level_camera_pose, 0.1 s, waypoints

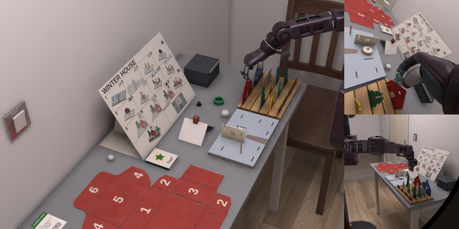R 244 1087 1538, -6 100 -1, -98 -6 -18, 14, tips 12 26 104, 19 53 105, 6 52 105, -8 34 56, -18 33 50. Base. Camera 1242, -3 63 78, 100 5 0
R561772634494600499402494482014t500500500i500500500m500500500r500500500l500500500 B500500500

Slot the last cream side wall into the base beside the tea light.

R568772647494600501400494506014t500501500i500501500r500500499 B499500500
